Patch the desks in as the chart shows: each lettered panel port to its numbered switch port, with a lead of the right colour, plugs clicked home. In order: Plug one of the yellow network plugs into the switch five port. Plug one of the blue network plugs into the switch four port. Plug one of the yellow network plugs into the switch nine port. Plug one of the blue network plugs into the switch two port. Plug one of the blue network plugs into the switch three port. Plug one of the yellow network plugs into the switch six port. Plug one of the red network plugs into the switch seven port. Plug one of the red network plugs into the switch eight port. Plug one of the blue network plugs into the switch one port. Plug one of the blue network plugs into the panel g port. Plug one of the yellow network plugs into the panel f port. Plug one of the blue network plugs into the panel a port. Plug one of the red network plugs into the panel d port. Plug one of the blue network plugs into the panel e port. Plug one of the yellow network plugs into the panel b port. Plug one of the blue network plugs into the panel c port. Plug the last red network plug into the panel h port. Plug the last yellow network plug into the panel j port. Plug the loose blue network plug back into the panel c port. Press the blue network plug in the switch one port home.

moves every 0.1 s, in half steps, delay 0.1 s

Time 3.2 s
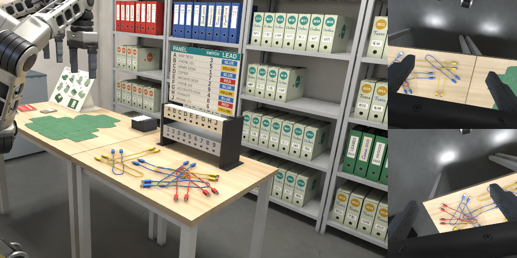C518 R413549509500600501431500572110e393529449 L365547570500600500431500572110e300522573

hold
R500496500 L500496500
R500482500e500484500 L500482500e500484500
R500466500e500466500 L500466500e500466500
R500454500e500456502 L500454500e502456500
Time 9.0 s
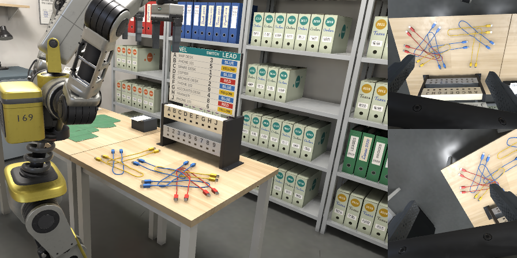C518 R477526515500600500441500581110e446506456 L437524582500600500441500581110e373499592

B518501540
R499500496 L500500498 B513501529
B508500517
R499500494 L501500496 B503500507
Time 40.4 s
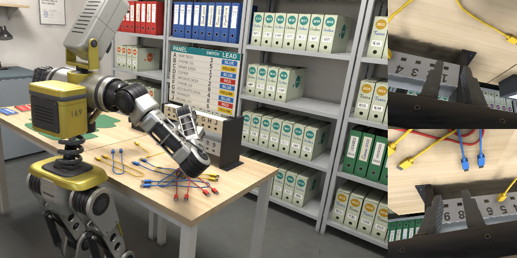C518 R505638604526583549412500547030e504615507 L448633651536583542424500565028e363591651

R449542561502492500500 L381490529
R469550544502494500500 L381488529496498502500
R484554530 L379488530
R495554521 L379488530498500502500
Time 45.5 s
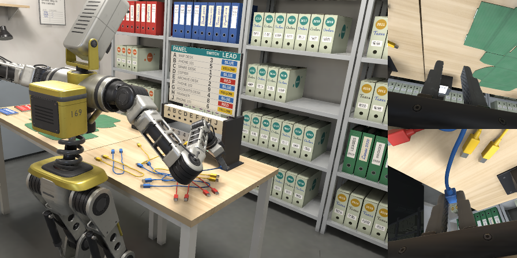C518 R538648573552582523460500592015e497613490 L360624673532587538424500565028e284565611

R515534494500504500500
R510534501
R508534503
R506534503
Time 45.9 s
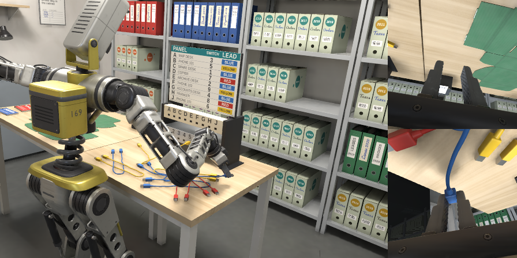C518 R542655571553582521464500593015e495615490 L360624673532587538424500564028e284565611

R506534503
R506532503
R506532503
R504524501
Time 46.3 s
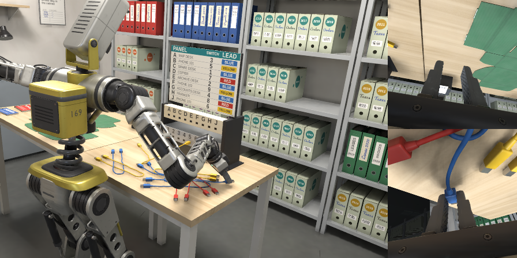C518 R544662572553582521463500593015e493618491 L360624673532587538424500564028e284565611

hold
hold
R500500500500500500511
R502500500
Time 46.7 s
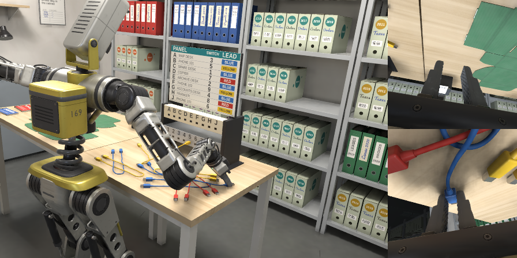C518 R544665572553582521463500593015e492619492 L360624673532587538424500565028e284565611

hold
R496490499
R487476496e505486489
R481462494
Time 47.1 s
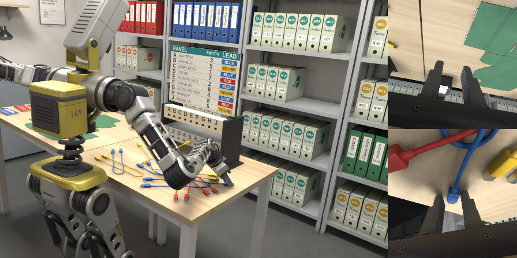C518 R544665572553582521463500593026e492619492 L360624673532587538424500565028e284565611

R481448494500500500503
R473440508500494500500
R461436529498484502500
R446442553498472502500
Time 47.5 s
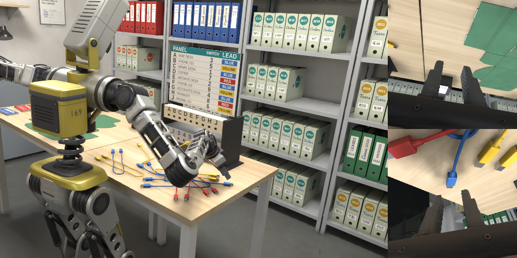C518 R540654571553582522462500592029e494615489 L360624673532587538424500564028e284564611

R435452575499462504500
R426464586499458504500
R423472591497456504500
R421486591497454504500
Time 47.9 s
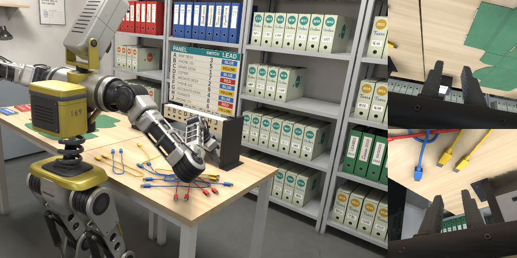C518 R526644586544583533440500580029e500614497 L360624673532587538424500564028e284564611

R421498591499454504500
R428514584498458502500
R439526572498464502500
R457538556498474502500
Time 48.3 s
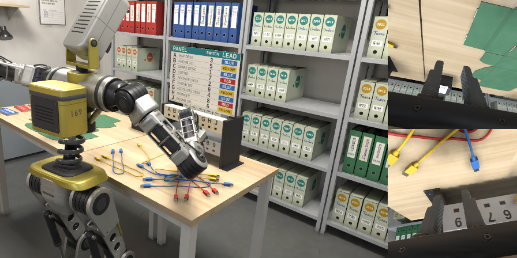C518 R510643605530585543418500557029e502619513 L360624673532587538424500564028e284564611

R475548540500484502500
R491548523500490500500
R500544512
R501530506
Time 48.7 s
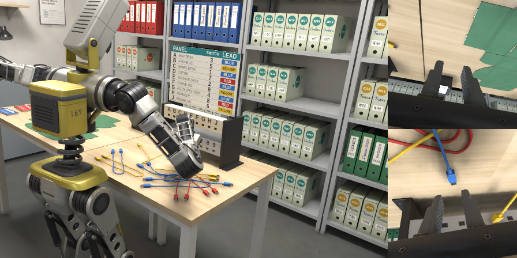C518 R504652614523586546410500544029e499623519 L360624673532587538424500565028e284564611

R500514502
hold
hold
R505514505504502499500
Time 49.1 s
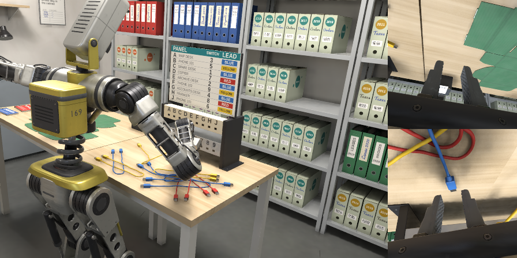C518 R504656615523586546410500544029e498624519 L360624673532587538424500565028e284564611

R508526513508502497500
R508534515508500497500
R508534515508500497500
R505530511
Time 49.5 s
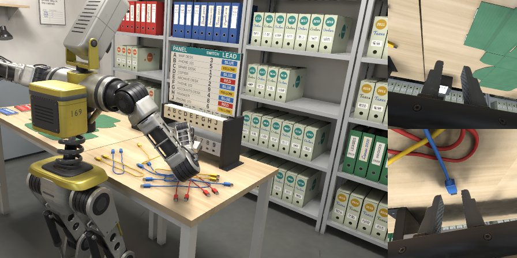C518 R505661617524584549410500544029e496625518 L360624673532587538424500565028e284564611

R503522506502500498500
R500512502
R500504500502500500471
hold
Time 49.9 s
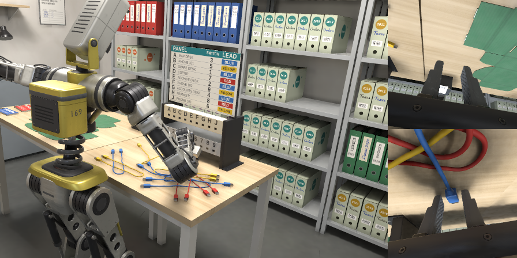C518 R506666618525582551410500544029e495627518 L360624673532587538424500564028e284564611

hold
hold
hold
hold
R500498498
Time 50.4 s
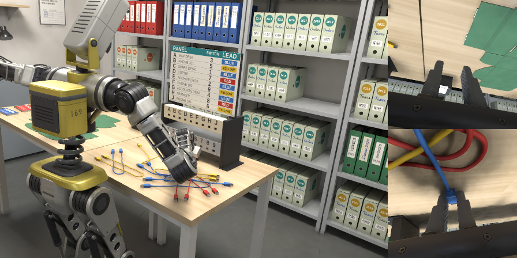C518 R506665618525582552410500544015e494627518 L360624673532587538424500564028e284564611

R495482493
R492462487
R492436483
R490420481
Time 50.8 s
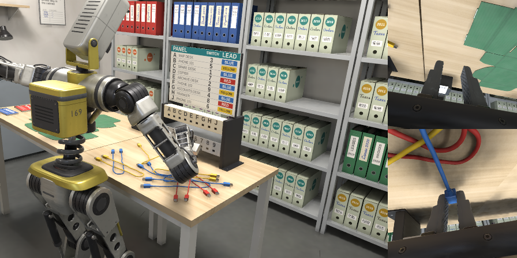C518 R505660616525582552410500545015e495626517 L360624673532587538424500565028e284564611

R482412488498502500500
R472414500498506500500
R447428527500512500500
R424450554500518500500e474522614
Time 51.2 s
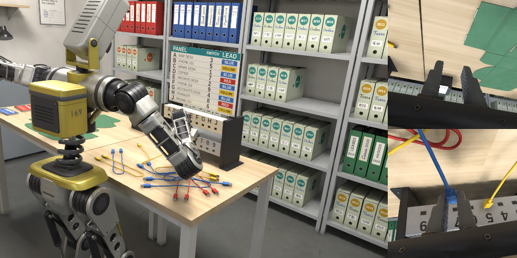C518 R500642615527582551412500547015e499623520 L360624673532587538424500565028e284564611

R417480577500522500500e454524629
R425506588500522500500e441518620
R448524583500518500500e445508592
R475532572500512500500
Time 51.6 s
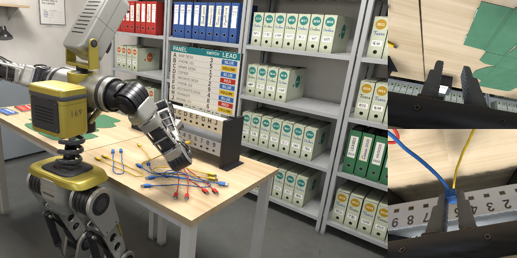C518 R484639631535582545420500560015e490628544 L360624673532587538424500564028e284565611

R499532559502508500500
R512526547
R519522538
R522518529500500502500
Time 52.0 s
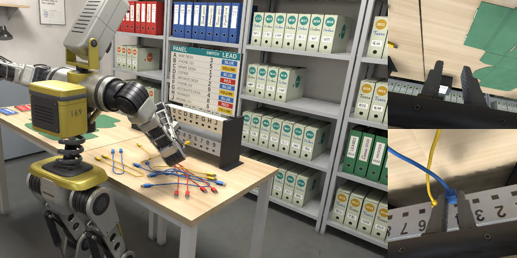C518 R484645643537582544423501564015e484627554 L360624673532587538424500564028e284564611

R514510516
R505502505
hold
hold
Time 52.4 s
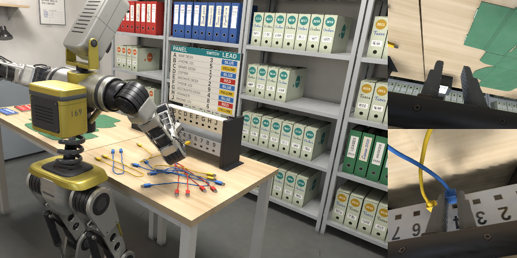C518 R486647646537582544423500564015e484627556 L360624673532587538424500565028e284565611

hold
hold
hold
R502502504507500493500
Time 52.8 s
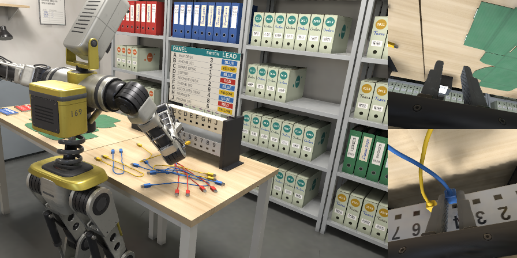C518 R486647646537582544423500564015e484627556 L360624673532587538424500565028e284565611

R507502507513500488500
R509502507
R509500509504500498500
R509500511
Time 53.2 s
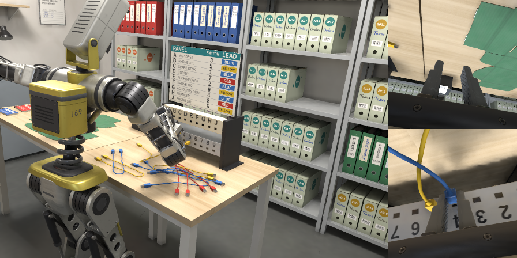C518 R488648647541577548423500564015e484627554 L360624673532587538424500565028e284565611

R512500513
R512498515
R514500516
R517500520
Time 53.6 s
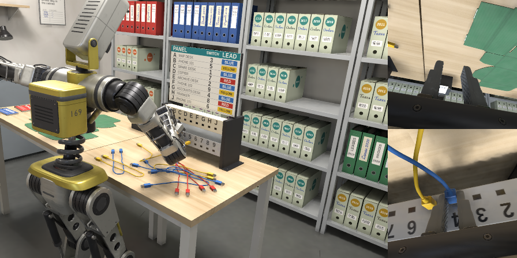C518 R490647650541577549423500564015e484627556 L360624672532587538424500564028e284564611

R517500520
R516502518
hold
R507500505
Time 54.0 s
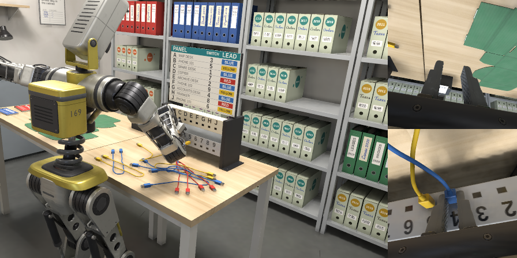C518 R491647651540578548423500564015e484626558 L360624672532587538424500565028e284564611

R502500500
R500500498
hold
hold
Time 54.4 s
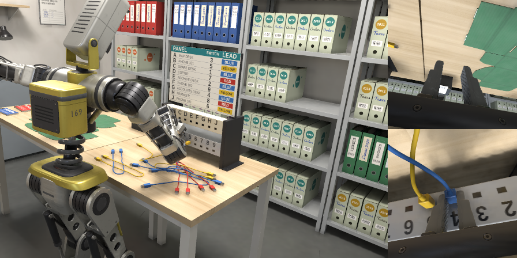C518 R491647651541577549423500564015e484626557 L360624673532587538424500564028e284565611

R500500500500502500511
hold
R500500498500500500500
hold
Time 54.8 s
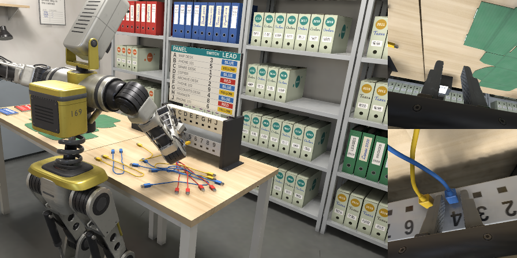C518 R491647651541577549424500565026e484626557 L360624673532587538424500565028e284565611

hold
R495490495
R488474487500500500503
R490464471500508500500
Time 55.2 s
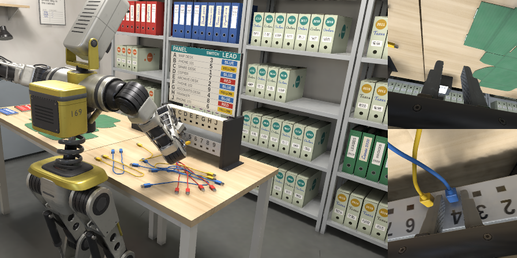C518 R490646650541577549423500564026e484626557 L360624673532587538424500565028e284565611

R502460451500522500500e505500495
R527472430498546502500e503504492
R555492410496568502500e496508488
R563506409497574504500e492510487
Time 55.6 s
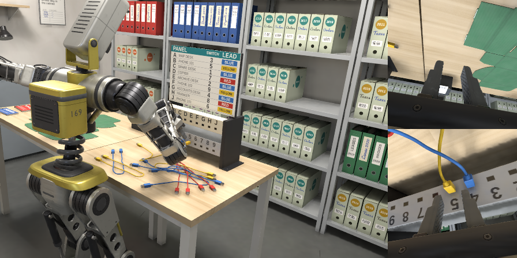C518 R493639638550578538440499580029e485627555 L360624673532587538424500565028e284565611

R555506422499564504500
R544504436498554502500e481514494
R543502440498554502500e424536508
R554504420498568502500e374544522
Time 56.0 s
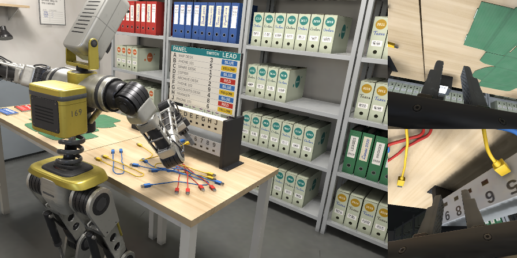C518 R504640623560579512481499598029e483629553 L360624673532587538424500565028e284565611

R562512399499580504500e375528530
R558526402499574504500e411508528
R550538419498560502500e440500522
R537548445498542500500e459500511
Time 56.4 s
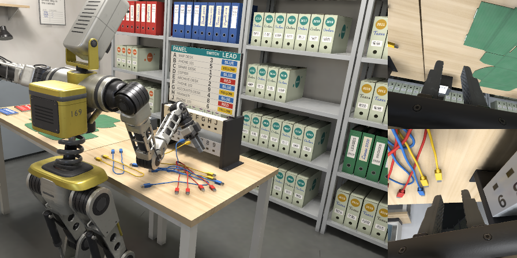C518 R516643604554582482533499594029e460635558 L360624673532587538424500565028e284565611

R526552466498524500500e480504499
R518552482
R513546490
R506528497
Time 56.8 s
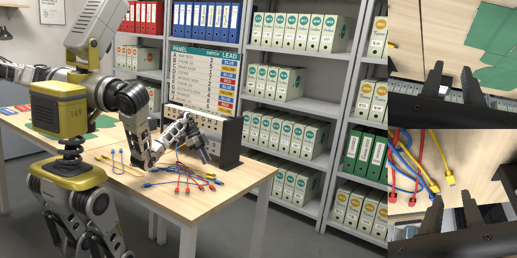C518 R521654597550582473547501588029e455636558 L360624673532587538424500565028e284565611

hold
hold
R500500500500502500500
hold
hold
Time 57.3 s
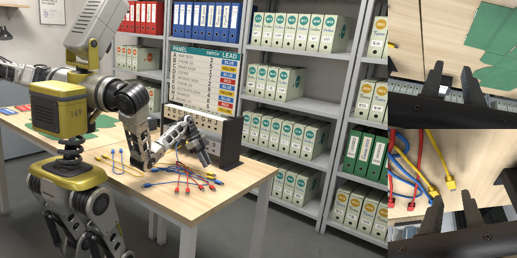C518 R522656597550582473547500588029e454636557 L360624673532587538424500564028e284565611

R506512497
R513524492
R517534488
R517534490500498500500
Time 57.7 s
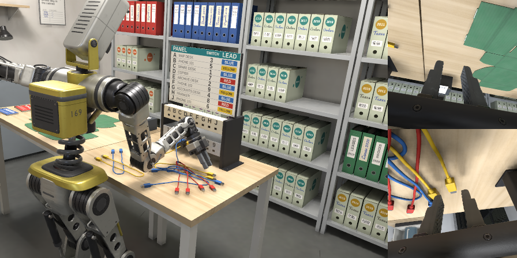C518 R523659596550582473548500588029e455637556 L360624673532587538424500564028e284565611

R511530493
R506522497
R502512500
R500504500500500500471
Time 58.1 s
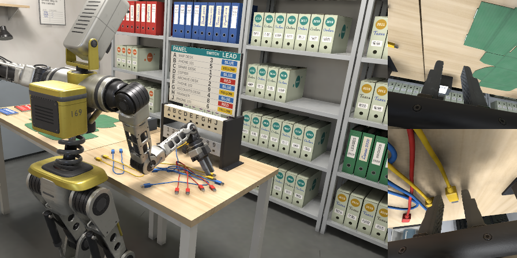C518 R525665595550582473547500588029e455637554 L360624673532587538424500565028e284565611

hold
hold
hold
hold
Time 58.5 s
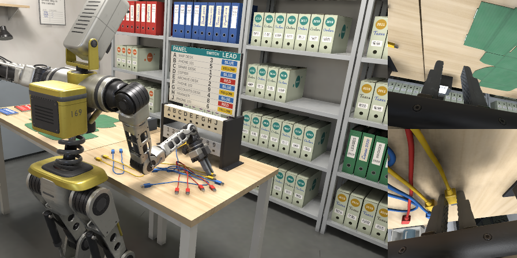C518 R525666595550582473547500588015e455638554 L360624673532587538424500565028e284565611

hold
R500496500
R494482503
R487462508
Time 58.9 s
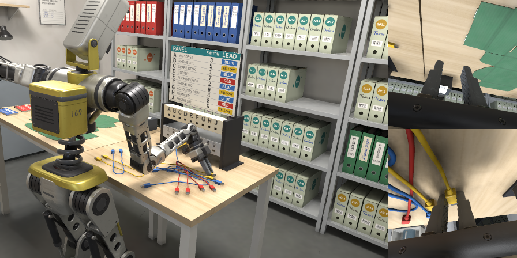C518 R525665595550582473547501588015e455638554 L360624673532587538424500565028e284565611

R481438510
R481420512
R483414512500492500500
R484420514500478500500
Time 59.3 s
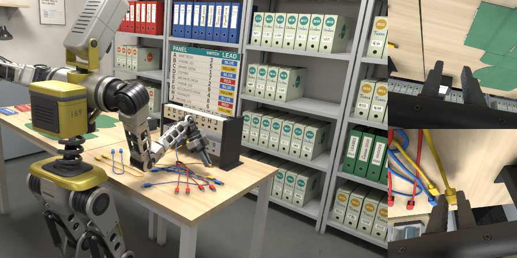C518 R522653597550582473547500588015e455636557 L360624673532587538424500564028e284565611

R488448518500450500500
R492478519500426500500e491518459
R494498519500414498500e489524445
R493500521500412498500e506522437
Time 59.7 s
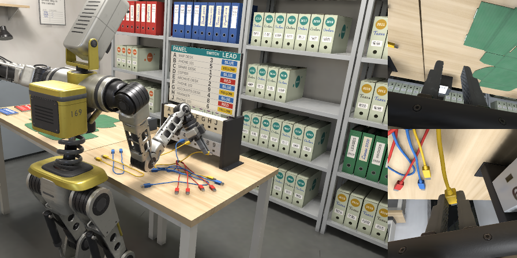C518 R519642600556582492514500599015e454637555 L360624673532587538424500565028e284565611

R491502521500412500500e516518439
R491502521500414500500
R495506525500422500500
R502508528500434500500
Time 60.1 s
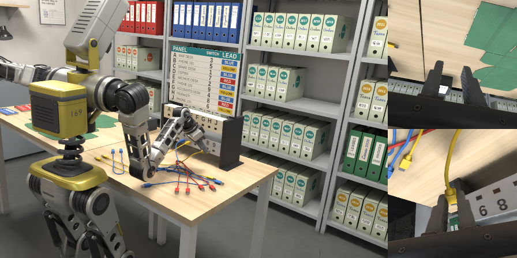C518 R517642605551582527452500588015e457641542 L360624673532587538424500565028e284565611

R512514533500454502500
R521518536500474502500
R525520535500490500500
R524516529
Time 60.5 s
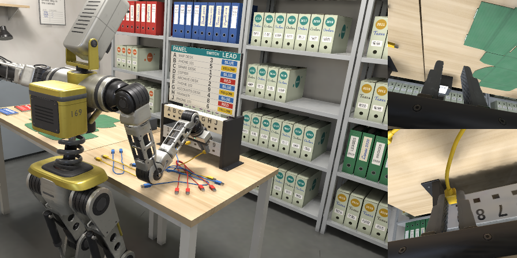C518 R520645611537582543424500565015e464640539 L360624673532587538424500565028e284565611

R514508516
R505502505
hold
hold
